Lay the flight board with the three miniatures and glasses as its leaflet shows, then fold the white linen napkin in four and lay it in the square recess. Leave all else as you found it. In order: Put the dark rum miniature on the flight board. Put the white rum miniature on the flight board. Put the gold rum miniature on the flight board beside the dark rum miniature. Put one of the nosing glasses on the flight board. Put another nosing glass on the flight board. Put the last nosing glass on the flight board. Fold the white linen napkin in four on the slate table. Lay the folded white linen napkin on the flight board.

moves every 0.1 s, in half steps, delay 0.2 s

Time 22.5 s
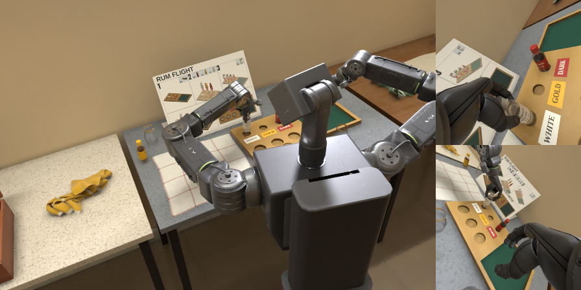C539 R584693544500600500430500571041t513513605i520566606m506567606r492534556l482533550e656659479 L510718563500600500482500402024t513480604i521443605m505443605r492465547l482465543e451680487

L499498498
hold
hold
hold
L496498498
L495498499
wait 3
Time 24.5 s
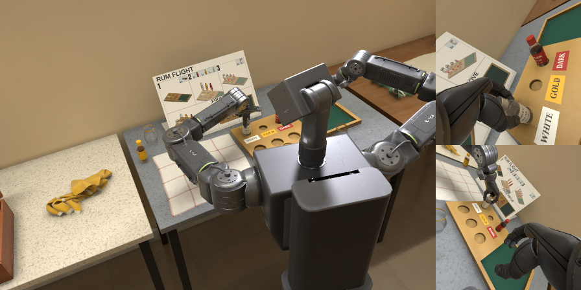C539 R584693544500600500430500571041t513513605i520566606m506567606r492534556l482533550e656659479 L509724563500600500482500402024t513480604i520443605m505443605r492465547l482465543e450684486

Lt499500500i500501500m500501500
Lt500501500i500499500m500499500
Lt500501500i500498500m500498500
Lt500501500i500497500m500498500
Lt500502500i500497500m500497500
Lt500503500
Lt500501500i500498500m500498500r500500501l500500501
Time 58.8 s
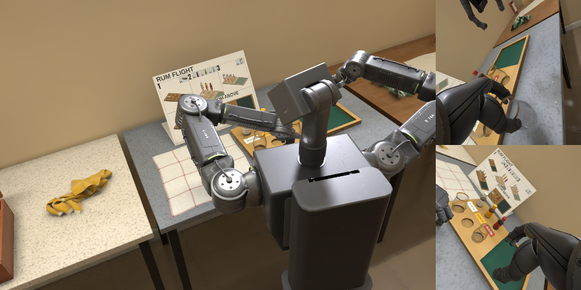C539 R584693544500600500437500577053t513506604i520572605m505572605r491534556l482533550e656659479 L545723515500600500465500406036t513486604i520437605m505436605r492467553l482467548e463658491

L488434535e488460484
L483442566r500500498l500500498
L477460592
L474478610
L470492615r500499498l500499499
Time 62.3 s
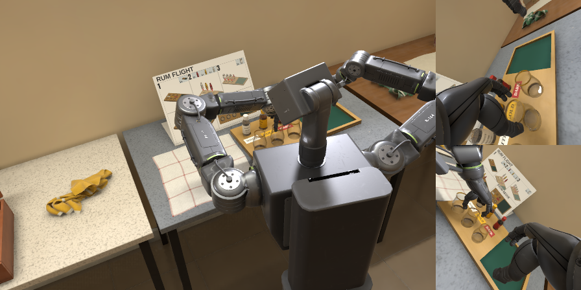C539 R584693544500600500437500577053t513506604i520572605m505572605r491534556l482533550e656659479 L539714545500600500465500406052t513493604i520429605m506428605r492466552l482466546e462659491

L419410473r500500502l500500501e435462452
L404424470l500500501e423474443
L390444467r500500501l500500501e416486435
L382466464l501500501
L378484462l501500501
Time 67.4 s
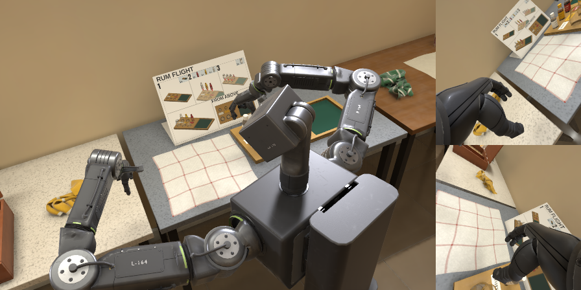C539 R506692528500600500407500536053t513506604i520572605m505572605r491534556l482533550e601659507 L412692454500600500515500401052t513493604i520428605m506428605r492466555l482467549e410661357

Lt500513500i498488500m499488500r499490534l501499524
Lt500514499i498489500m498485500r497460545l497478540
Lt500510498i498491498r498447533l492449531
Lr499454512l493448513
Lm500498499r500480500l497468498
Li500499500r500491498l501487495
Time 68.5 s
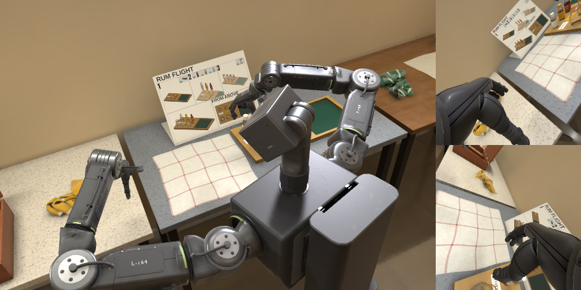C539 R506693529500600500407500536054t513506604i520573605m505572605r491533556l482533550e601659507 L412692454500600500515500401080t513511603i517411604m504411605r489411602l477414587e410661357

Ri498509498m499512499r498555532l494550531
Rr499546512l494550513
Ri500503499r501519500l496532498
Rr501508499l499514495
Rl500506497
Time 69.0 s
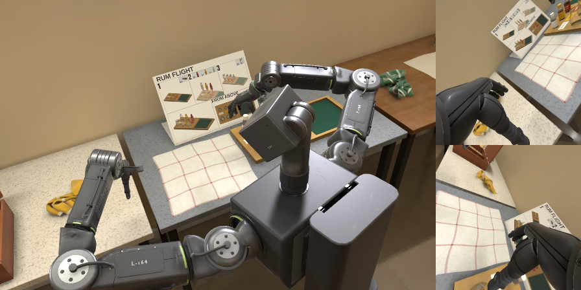C539 R506693529500600500407500536080t513490604i517589604m504589605r489582604l477573591e601659507 L412692454500600500515500401080t513511603i517411604m504411605r489410602l477415587e410661357

hold
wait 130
R499520498500510500500t500508501i500491501m500495500r500496500l500496502 L508512518500498500500t500496501i500507501m500505500r500505500l500504502
R496542498500520500500t500514501i500486501m500489500r500490500l500492504 L515528542500494500500t500490501i500513501m500511500r500511500l500509504
R494558497501532502500t500515501i500485501m500487500r500489499l500490504 L524548569503490501500t500488501i500514500m500513500r500513500l500511504
R491560496501540502500t500512500i500488500m500488500r500490499l500489503 L530560587503488501500t500487500i500512500m500513500r500513500l500509502
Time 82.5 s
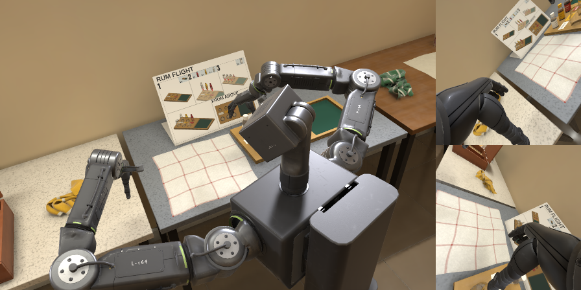C539 R505693529500600500407500538080t513491604i518587604m504589605r490589603l477585587e601659507 L412693454500600500515500401080t513510603i517413605m504412605r489411602l477416588e410661358

R490548494501544502500t500505500i500494500m500489500r500489500l500497501 L533568597503488501500t500488500i500505500m500511500r500511500l499505500
R490532494501546502500t500505500i500496500m500495500r500495500l500496500 L535570600503486501500t500494500i500505500m500505500r500505500l499501499
R490516494501546502500m500495500r500495500 L537570603504486502500i500501500m499500500r500503500e502506615
R490506494503548501500t500505500i500497500m500501500r500497500 L539570602504488502500t500494500i500505500m500501500e508510613
R490504494503548501500t500501500i500499500m500498500r500498500 L539570602504490502500t500498500i500501500m500502500e515518618
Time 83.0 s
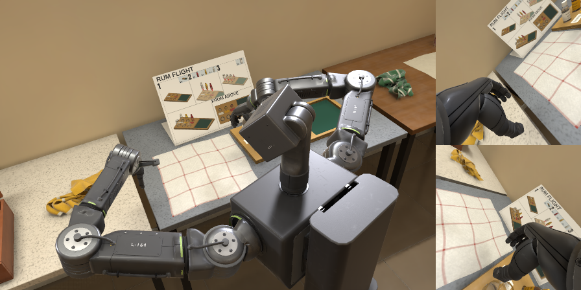C539 R503704528500600500422500562050t513508605i518570605m504571605r490572602l477574592e598660509 L418705472500600500523500403050t513492604i517429605m504430605r489430602l477430592e408662375

R490512494503548501500t500503500i500498500r500498500 L540570601503492501500t500496500i500503500m500502500e520526611
R488540495501546502500t500499500i500501500e451492515 L539570595504492500500t500501500i500499500m500501500e526534608
R488572495501544502500e442496515 L537572587e528538597
R490600494501538502500e440504516 L526570561
R493612495501532502500e440518516 L516564535
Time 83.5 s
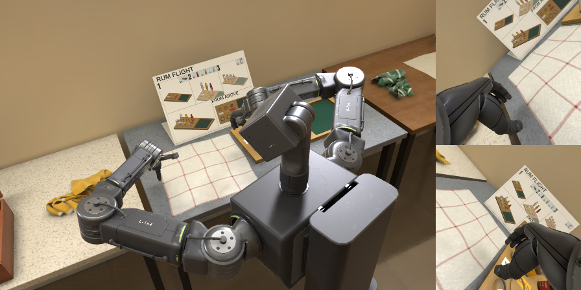C539 R501708528499600502448498585044t513512605i518567605m504569605r490569602l477571591e590658511 L426720494500600501530501405044t513489604i517433605m503431605r489430602l477429592e411665400

R497602495501522502500 L508542514
R500582496
R500550496
R501524497
hold
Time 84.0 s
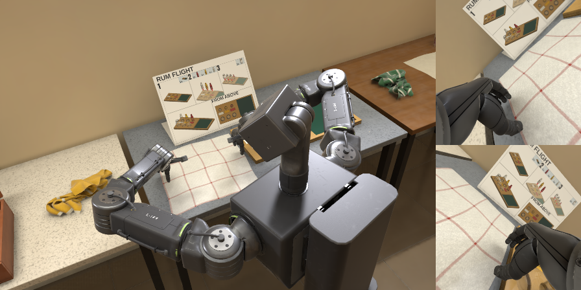C539 R499729527499600502468497595045t513510605i518568605m504569605r490569602l477571591e580662515 L430732503500600502532502405046t513490604i517431605m503431605r489430602l477429592e415671409

hold
hold
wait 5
R496514498 L501514497
R495528499 L501530497
R495536499 L501538497
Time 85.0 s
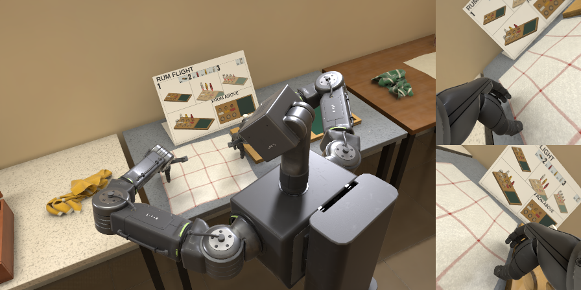C539 R499732527499600502468497595045t513510605i518568605m504569605r490569602l477571591e579663515 L430732503499600503532503405046t513490604i517431605m503431605r489430602l477429592e415672409

R497532499 L501534497
R499528498 L501528497
R501522497 L501522497
R501516497 L501514497
Re491496501
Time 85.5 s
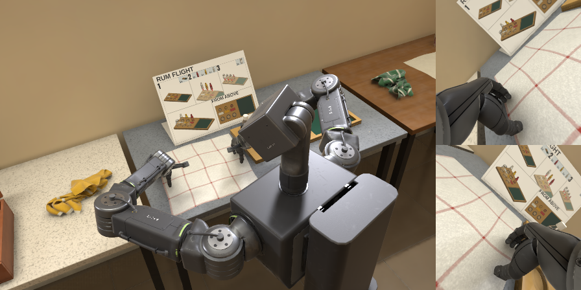C539 R498739527499600502468497595045t513510605i518568605m504569605r490569602l477571591e576666516 L430739503500600503532503405046t513490604i517431605m503431605r489430602l477429592e415675409

hold
Rt500502500i500497500m500497500r500497500l500496500 Lt500497500i500503500m500502500r500503500l500503500
Rt500505500i500495500m500495500r500495500l500494500 Lt500495500i500505500m500505500r500505500l500506500
Ri500495500l500494500 Lr500505500
R500504500502500499500i500495500m500495500r500495500l500494500 L500504500t500495500i500505500m500505500r500505500l500505500
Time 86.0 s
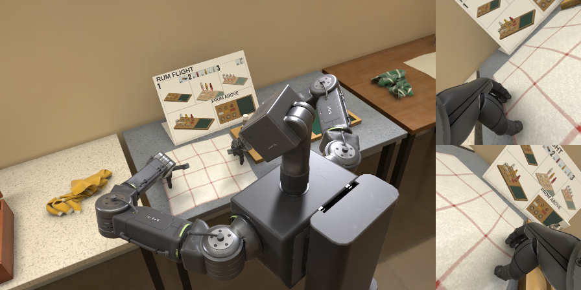C539 R498740527499600502468498595045t512511604i518568605m504568605r490568602l477570591e575666516 L430740503500600503532503405045t513489604i517432605m503431605r489431602l477430592e415676410

Rt501504500i500495500m500495500r500495500l500494500 Lt500496500i500505500m500505500r500505500l500505500
Rt501505500i500495500m500495500r500495500l500494500 Lt500496500i500505500m500505500r500505500l500506500
Ri500495500m500495500r500495500l500495500 Lt500496500i500505500m500505500r500505500l500505500
Rt501505500i500495500m500495500r500495500l500495500 Lt500495500i500505500m500505500r500505500l500505500
Rt500505500i500495500m500495500r500495500l500495500 Lt500495500i500505500m500505500r500505500l500505500
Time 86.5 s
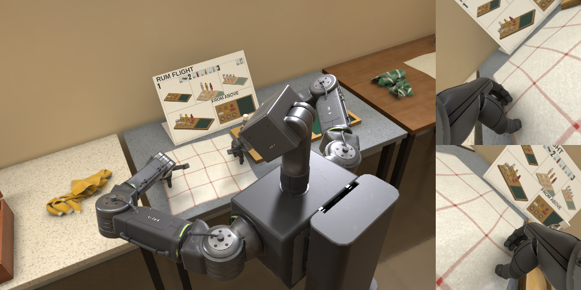C539 R498740527499600502468498595034t512513604i518560605m504560605r490560602l477560591e575666516 L430740503500600503532503405034t512486604i517440605m504439605r489439602l477439592e415676410

Rt500505500i500495500m500495500r500495500l500495500 Lt500495500i500505500m500505500r500505500l500505500
Rt500506500i500495500m500495500r500495500l500495500 Lt500495500i500505500m500505500r500505500l500505500
Rt501506500i500495500m500495500r500495500l500495500 Lt500495500i500505500m500505500r500505500l501505500
Rt501506500i500495500m500495500r500495500l501495500 Lt500495500i500505500m500505500r500505500l501505500
Rt501506500i500495500m500495500r500495500l501495500 Lt500494500i500505500m500505500r500505500l500505500
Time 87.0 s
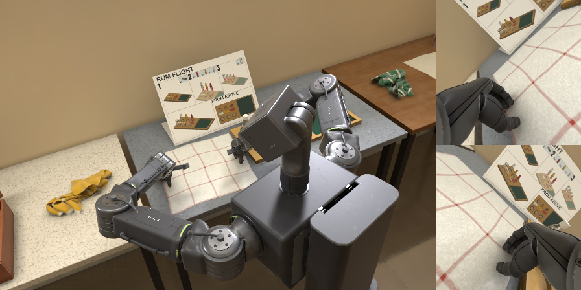C539 R498740527499600502468498595022t512518605i518552605m504553605r490553602l476552592e575666516 L430740503500600503532503405022t512482604i517447605m504447605r489447602l476447592e415676410

Rt500506500i500495500m500495500r500495500l500495500 Lt500494500i500505500m500505500r500505500l500505500
Rt500506500i500494500m500495500r500495500l500495500 Lt501494500i500506500m500505500r500505500l500505500
Rt500506500i500494500m500495500r500495500l500495500 Lt501494500i500506500m500505500r500505500l500505500
Rt500506500i500494499m500495500r500495500l500495500 Lt500494500i501506499m500505500r500505500l500505500
Rt500506500i500495499m500495500r500495500 Lt500494500i500506498m500505500r500505500l500504500
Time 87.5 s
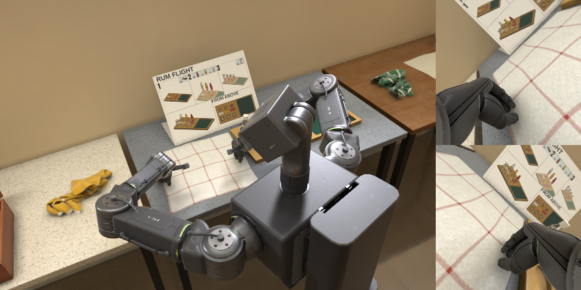C539 R498740527499600502468497595007t512525605i518545606m504545605r490545602l477545592e575666516 L430740503500600503532503405007t512475605i517455606m504454605r489454602l477454592e415676410

Rt500506500m500495500 Lt500494500m500505500r500505500
Rt500506500 Lt500493500
Rt500507499r500499500 Lt500492499m500502499
Rt501509499 Lt501493498i501500500m500503498
Rt501509499 Lt501488496i500503499m500505498
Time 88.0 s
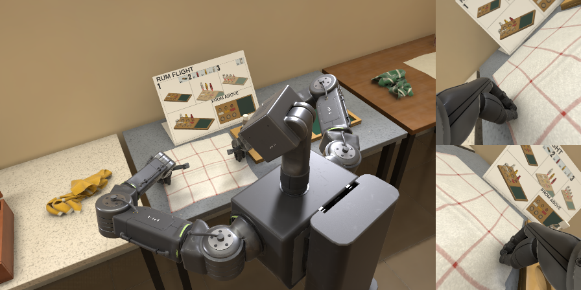C539 R498740527499600503468497595000t512530605i518540605m504539606r490539602l476540592e575666516 L430740503500600503532503405000t512471606i517461604m503459606r489461602l476460592e415676410

Rt501507499i500501500 Lt502485495i499506498m501506498
Rt501510496i499498499m500497498 Lt501485495
Rt502516495i499493498m500496498 Lm501504498
Rm500496497
R503502501 L501502497
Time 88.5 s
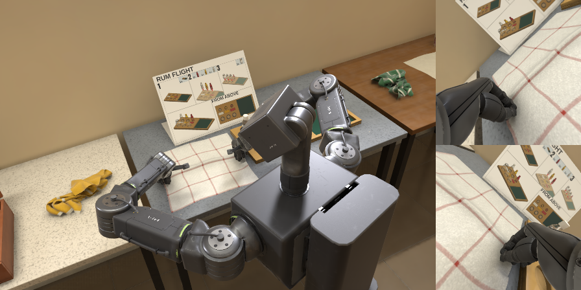C539 R498740527499600503468497595000t512534606i518542605m504539606r490539602l476540592e575666516 L430740503499600503532503405000t512466605i518460605m504461606r489462602l476460592e415676410

R503486501t502514495 L501486497
R503468501 L499468498
R502452499m501496498 L501452497t502489496
R502450496 L500450496
R502464496 L501462497e501478502
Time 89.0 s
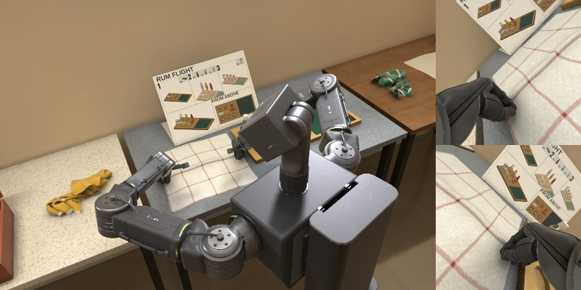C539 R498739528499600503468497595000t512537605i519542605m503539606r490539602l476540592e576665516 L430738503499600503532503405000t512465604i518459605m504462605r489462602l476460592e415675409

Rt501500500i499500500m500503500r500504500l500502500 L501482497
Rl500504500 Lt501496498i500502499m500497499r500496500l500496500
hold
R501498497t500502499m500500499 Lt501493497i500504498m500499499
Lt500495499i499503499m500499500
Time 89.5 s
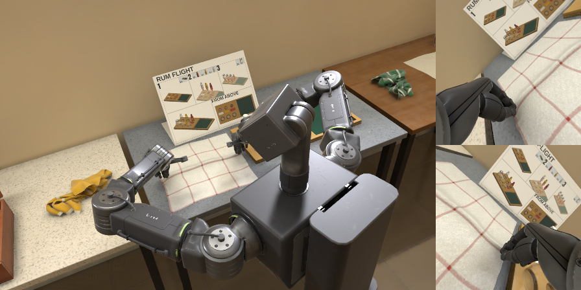C539 R498732527499600503468497595000t512536605i518543606m503541606r490541602l477541592e578663515 L430732503499600503532503405000t512465604i518458605m504462605r489462602l477459592e415672409

Li499503499
Rt501503499i499498499
hold
Rt501504499i500497499 Lt500496498
Rt501505499i500497499m500499500 Lt500497498
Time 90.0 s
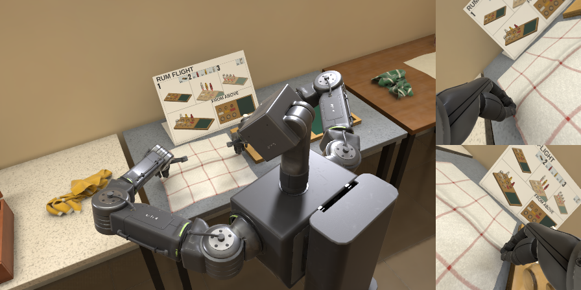C539 R498732527499600503468497595000t512535605i518543606m503542605r490542602l476544592e578663515 L430732503499600503532503405000t512464604i518457606m504459605r489458602l476456592e414671409

Li500503499
Rt501504499
Rt501503499
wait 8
Ri500498500
hold
Rt501503499
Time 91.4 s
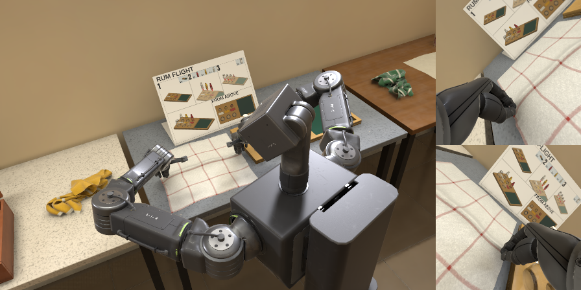C539 R498732527499600503468497595000t512536605i518543606m503542605r490542602l476544592e578663515 L430732503499600503532503405000t512465604i518457606m504459604r489458602l476456592e414671409

Rt500501499i500499500
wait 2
Rt501504499i499498499
Rt501505499i499497499
Rt501506499
Rt501505499
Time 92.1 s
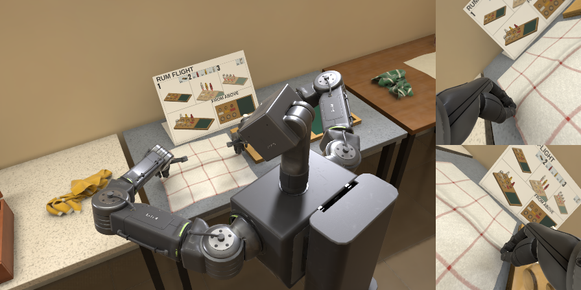C539 R498732527499600503468497595000t512535605i518543606m503541605r490542602l476544592e578663515 L430732503499600503532503405000t512465604i518457606m504459604r489458602l476456592e414671409

Rt501503499i500497499
Rt501502499i500498499
hold
Rt501503499
Rt501504498i500497499
Rt501505498 Lt500497499
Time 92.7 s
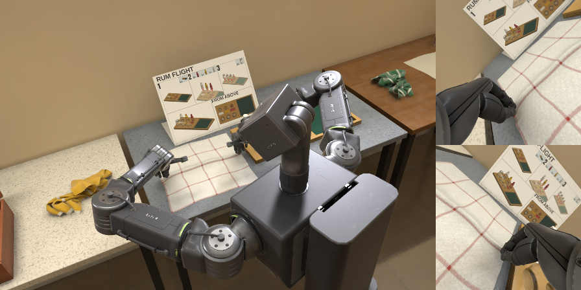C539 R498732527499600503468497595000t512536605i518543606m503541605r490542602l476544592e578663515 L430732503499600503532503405000t512465604i518457606m504459604r489458602l476456592e414671409

hold
Rt501505499
Rt501503499i499499499m500501499r499502500l500502500 Lt500499500i500501500m500499501r500498500l500498500
Rt500493501i500507501m500509501r499508500l499508501 Lt500508500i501492501m499490501r500490501l498491501
Rt500483500i500517501m500516501r500517500l499516501 Lt500517500i500483500m499484501r500486500l500483501
Rt501480500i501517500m500516500l500517500 Lt500519500i500481499m500482500r500484500l500484500
Ri499513499m500513499r501508500 Lm500487500r501490499l502489499
Rr500507500l501507499 Lr500492500l501494499
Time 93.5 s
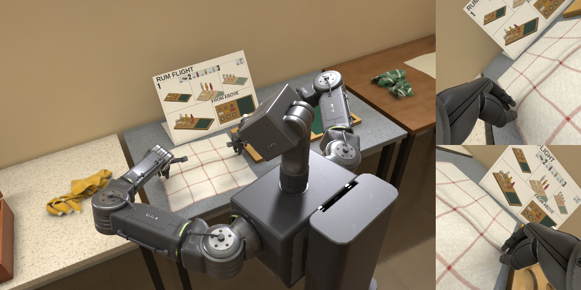C539 R498732527499600503468497595013t512527605i518553607m503553606r489554603l475555593e578663515 L430732503499600503532503405014t512475604i518448607m503448605r489448603l475444593e414671409

Li500498500m500497500
Rl501502500 Lt500500501r500497500
hold
hold
R499504503t500495500i500505500m500506500r500505500l500505500 L501504502t500505500i500495500m500494500r500494500l500494500
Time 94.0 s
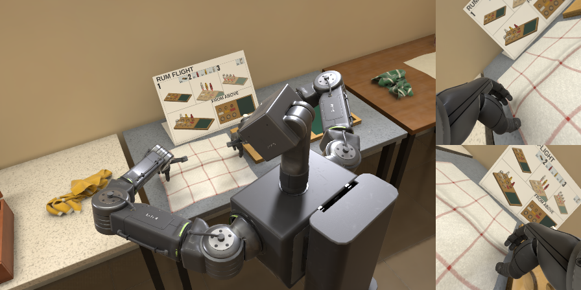C539 R498732527499600503468497595034t513516604i517562605m503562605r489563603l477565592e578663515 L430732503499600503532503405034t512485604i518437606m503438605r489437602l477436592e414671409

R496512509t500494500i500506500r500506500l500506500 L497512506t500506500i500494500
R493520516 L497522511m500495500r500495500
R491526517 L494526510
R492526514 L496526509
R495524507 L498526504
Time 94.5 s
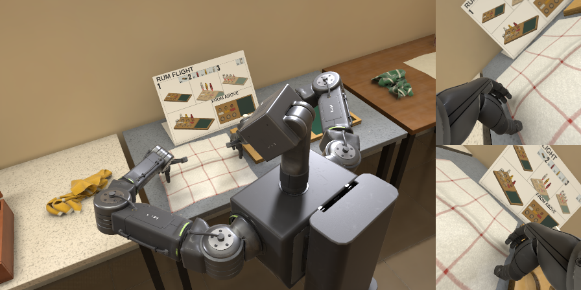C539 R498734529499600502468497595045t513510604i517568605m503568605r489569603l477571592e577664515 L429734504500600503532503405045t512489605i518432606m503432605r490432602l477430592e415673410

R498524501 L500524500
R501524497 L501524497
R501520497 L501518497
L501512497
hold
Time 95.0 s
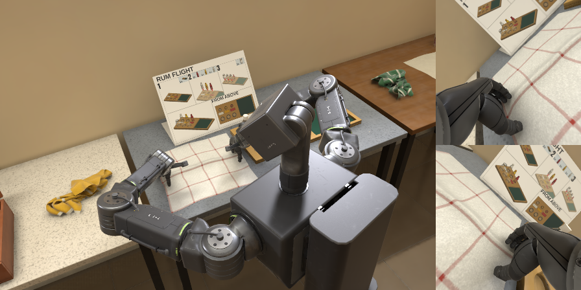C539 R497740531499600503468497595046t513510604i517568605m503568605r489569603l477571592e575667516 L429740505500600503531503405046t512490605i518431606m503432605r490431602l477430592e416676411

hold
Rt500506500i500495500m500495500r500495500l500496500 Lt501494500i499505500m500505500r500505500l500504500
hold
Ri500495500r500495500l500496500 Li500505500m500505500r500505500l500504500
Ri500495500m500495500r500494500l500496500 Li500506500m500505500r500505500l500504500
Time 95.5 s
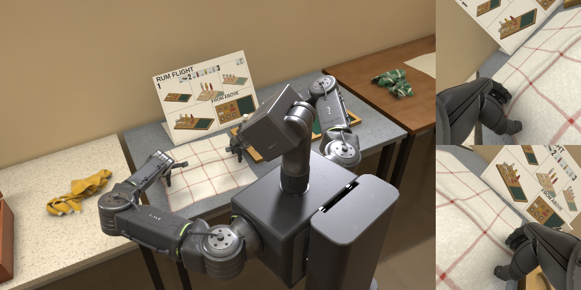C539 R497740531499600502468497595042t513511604i517566605m503566605r489567603l477569592e574667516 L429740505500600502532502405042t512489605i518434606m503434605r490433602l477432592e416677412

Rt500504500i500495500m500495500r500494500l500496500 Lt501495500i500506500m500505500r500505500l500504500
Rt500504500i500495500r500494500l500496500 Lt501499500i500506500m500505500r500505500l500504500
Rt500504500i500495500m500495500r500494500l500496500 Lt501500500i500506500m500505500r500505500l500505500
Rt500504500i500495500m500495500r500494500l500496500 Li500506500m500505500r500505500l500505500
Rt500505500i500495500r500494500l500496500 Li500506500m500505500r500505500l500505500
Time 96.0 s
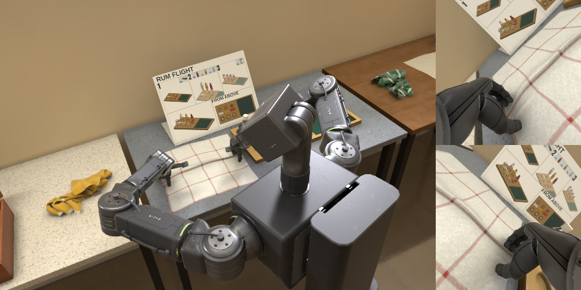C539 R497740530499600502468497595032t512514604i517558605m503559605r489558603l477563592e574667516 L429740505500600502532502405033t512488605i518442606m503442605r490441602l476438592e416677412

Ri500494500m500495500r500494500l500495500 Li500506500m500505500r500505500l501505500
Rt500505500i500494500m500495500r500494500l500495500 Li500507500m500505500r500505500l501506500
Rt501505500i500494500m500495500r500494499l500494500 Li500507500m500505500r500505500l500506500
Rt501506500i500494500m500495500r500494499l500494500 Li500507499m500505500r500505500l500505500
Ri500494500m500495500r500494500l500494500 Li500507499m500505500r500505500l500506500
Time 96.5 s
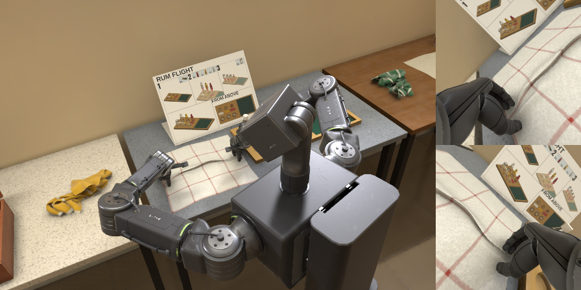C539 R497740530499600502468498595021t512517604i517550606m503551605r489549603l477555592e574667516 L429740505500600503532503405025t512489604i518451606m503449605r490449602l477446592e416677412

Rt500506500i500494499m500495500r500495500l500494500 Li500507499m500505500r500505500l500506500
Rt500506500i500493499m500495500r500495500l500494500 Lm500505500r500506500l500506500
Rt500507500i500494499m500495500r500495500l500494500 Li500504499m500505500r500506500l500506500
Rt500507500m500495500l501494500 Lm500505500r500506500l500506500
Rt500507500m500495500l501495500 Lt501492500m500500499
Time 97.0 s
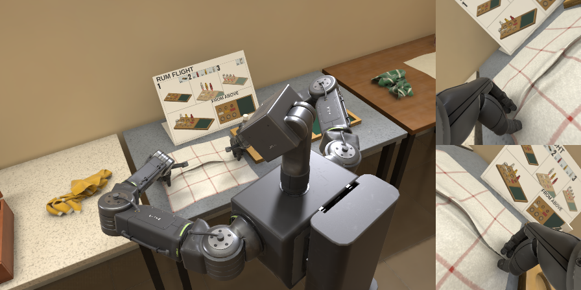C539 R497740530499600502468497595007t512523605i517541605m503544605r489541602l476546592e574667516 L429740505500600502532502405016t512488604i517462604m503457605r490457603l476455592e416677412

Rt500507500m500496500 Lt501487499i500503499m500501499
Rt501506499m501498499 Lt501482498i499505498m500502499
Rt501510498i500497499m501497499 Lt501484498i499505498
Rt501514496i500495498m501496498 Lt501489498m500503500
Rt501516495m500495498 L500506500t501491498m500503500
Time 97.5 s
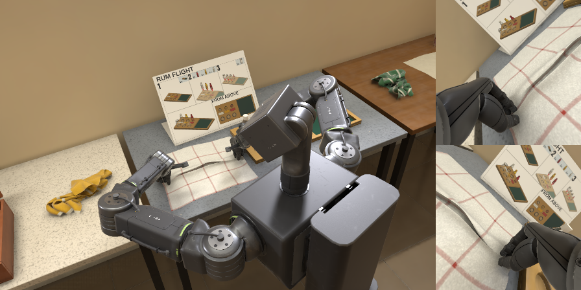C539 R497740530499600503468497595000t512526605i517538604m503540606r489538602l477540592e574667516 L429740505500600502532502405002t513478604i517465603m503461604r490462603l476460592e416677412

R503498501i499495498 L500496500t501490498
R503480501 L499478498m500503500
R503462501e507476496 L499462498
R502450499t501513496e504478495 L500450496t500490498e498468497
R502456496e507474496 L501456495
R502472496e503486498 L501470497m501501499
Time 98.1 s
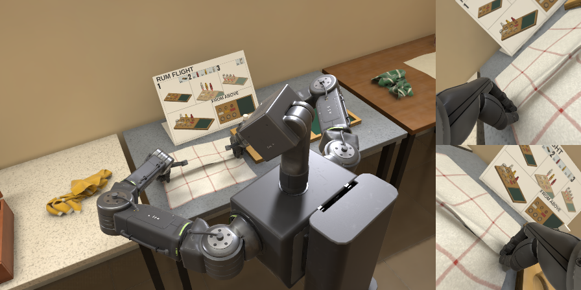C539 R497738531499600502468497595000t512529605i518538604m503537605r489538602l477540592e575666516 L429738505499600503532503405000t513475604i517464603m503464605r490462603l476460592e416676411

R501488497
hold
L501500497
hold
hold
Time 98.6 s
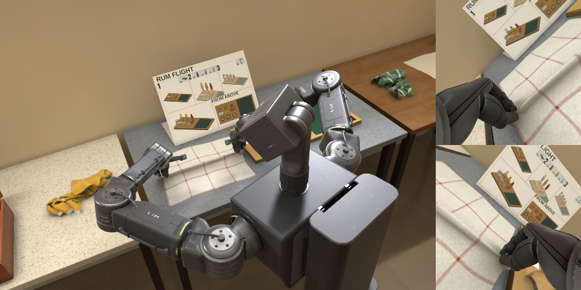C539 R497732531499600503468497595000t512529605i518538604m503537605r489538602l477540592e577663515 L429732505499600503532503405000t513474604i517463604m504464605r490462603l476460592e416671411

hold
R503476489497500499500 L504476486497498499500
R508452477495498499500 L507452475495498499500
R510428466493496495500 L511428463492496498500
R513416458490496494500e515450486 L515416454491496496500
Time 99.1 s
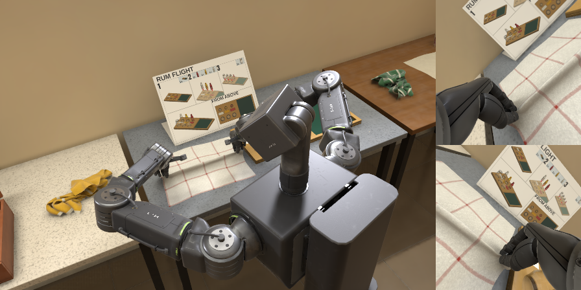C539 R497731531499600502468498595000t512529605i518538604m503537605r489538602l477540592e577662515 L429731505500600502532502405000t513474604i517463604m504464605r490462603l476460592e415671410

R514412453490496494500e512432481 L517412446488496495500
R516414447490496494500e511422475 L519414441488496495500
R519420438490496494500e512426472 L521420432488496495500
R522428430488496495500e512430470 L523426424488496495500
R523436424488496495500e512436470 L524434419488496495500
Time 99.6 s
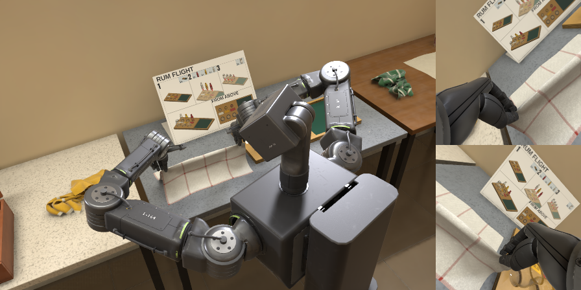C539 R499715522502600496465504594000t512529605i518538604m503537605r489538602l477540592e581651512 L432715495502600496535496406000t513474604i517463604m504464605r490462603l476460592e413662404

R524442419488496495500e510436466 L526442413488496495500
R525448416490494494500e509440464 L528448410488496495500e498454441
R525456416490494494500e508440463 L528454412488496495500e505444441
R519482433491496496500e501460474 L522482430e508452454
R511514459e491482492 L512512456494498497500e504478475
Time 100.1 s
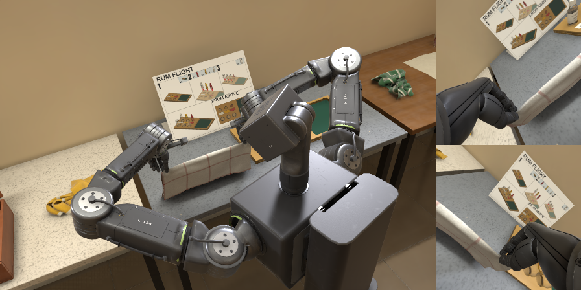C539 R504701506505599489463512592000t512529605i518538604m503537605r489538602l477540592e584637505 L437701478505599489538488408000t513474604i517463604m504464605r490462603l476460592e411653392

R497540499e482506508 L495540496e500502504
R482550533500500500500e476520519 L482550533500500500500
R474544559505500501500e477532525 L474544559504500502500
R469534571509500504500 L469532571507500505500e501526550
R470528575510500506500 L467526575510500506500e502532552
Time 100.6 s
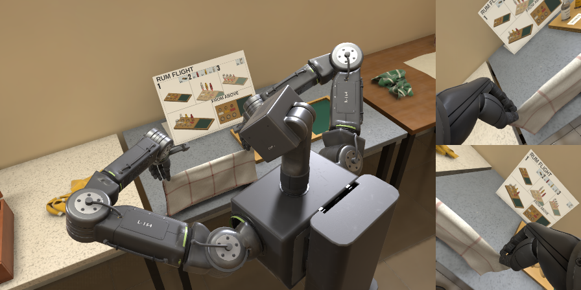C539 R505703500506599485461516591000t512529605i518538604m503537605r489538602l477540592e582634503 L438704471507599485539484409000t513474604i517463604m504464605r490462603l476460592e412649388

R470530575510500506500 L467530575510500506500e503536554
R469540571510500506500 L469542571512500505500e506532550
R468548569510500506500e474548527 L470550568512500505500
R471556565510500506500e476562530 L470556564510500506500
R474560563509500504500e479570531 L473560562509500504500
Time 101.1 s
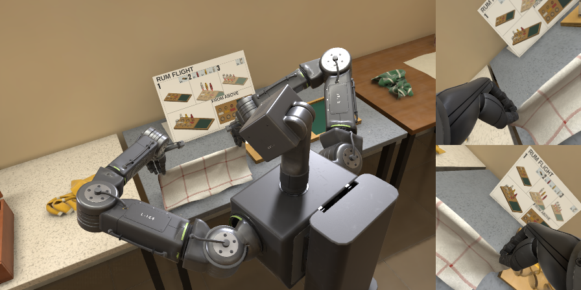C539 R498711516504599491461510591000t512529605i518538604m503537605r489538602l477540592e577640508 L431711487504599490539490409000t513474604i517463604m504464605r490462603l476460592e413655399

R476564558509500504500e476564526 L476564558509500504500
R477568555509500504500e476566523 L477568553509500504500
R478572550507500505500e474566520 L477572548
R480574546e472562516 L479574544506500503500
R484570540505500504500 L482570541506500503500
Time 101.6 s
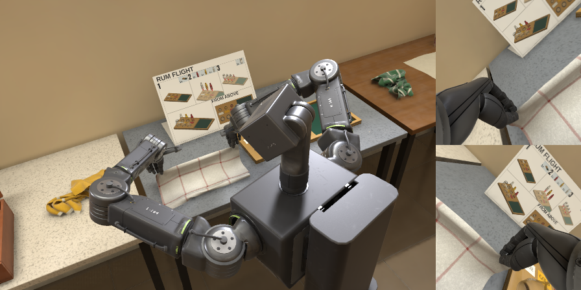C539 R492724529502600496460504592000t512529605i518538604m503537605r489538602l477540592e572652513 L425724501502600496539496408000t513474604i517463604m504464605r490462603l476460592e416663409

R487558533 L487560533
R491538521505500501500 L490538519
L495518507
L498504501503500501500
hold
